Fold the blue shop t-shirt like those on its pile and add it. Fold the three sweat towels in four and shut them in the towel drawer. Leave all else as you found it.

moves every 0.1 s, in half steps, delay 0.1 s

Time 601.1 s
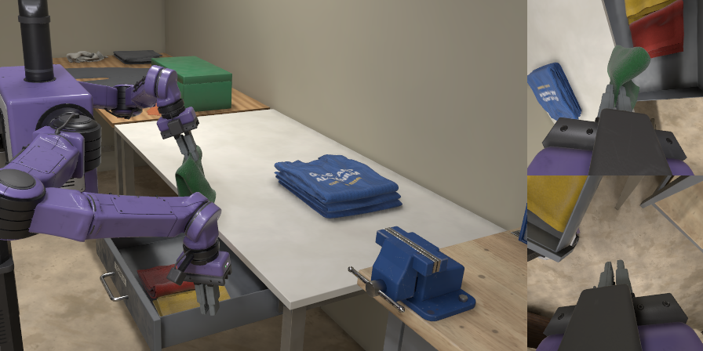C521 R481673505512599507595490471009e407595457 L459635616538592496408538508010e402617687

L491506444498542496500e509536472
L491508444498542496500e509536472
L491512446500542496500e507538472
L489514446498542496500e505538470
L491516448498542496500e503538470
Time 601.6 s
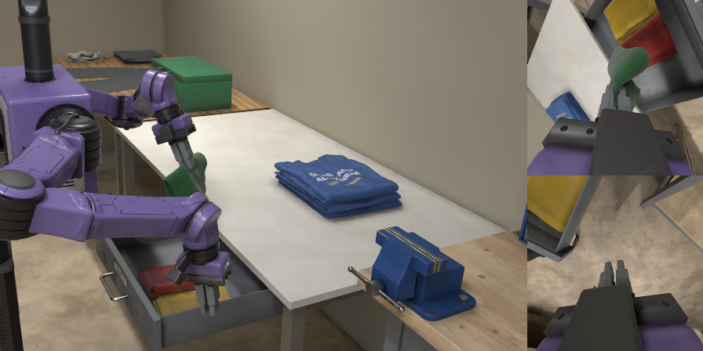C521 R481673505512599507595490471009e407595457 L458637605537591484415540534010e404624681

L492518450498542496500e501538470
L492520452498542496500e499538470
L490520454498544496500e495538470
L492522458498544496500e493538472
L492524462498542496500e491536474
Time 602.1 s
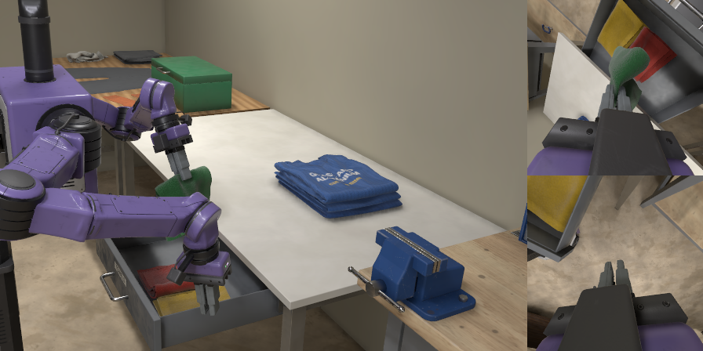C521 R481673505512599507595490471009e407595457 L456641595532590472430543557010e404632675

L492530468498536494500e487538477
L495536470496530494500e481540479
L495546474496524494500e473546479
L495556476494522496500e467550480
L495568478494522496500e459552482
